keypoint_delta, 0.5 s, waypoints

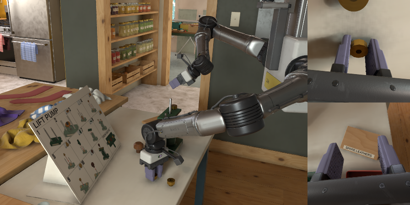R 117 404 1435, -73 62 29, 37 0 93, 57. L 16 608 930, -1 100 0, -71 -1 -70, 27. Base. Camera 617, 1 33 94, 100 -3 0

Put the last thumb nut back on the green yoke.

R500500500 L506426518526500515473499487 B500500500
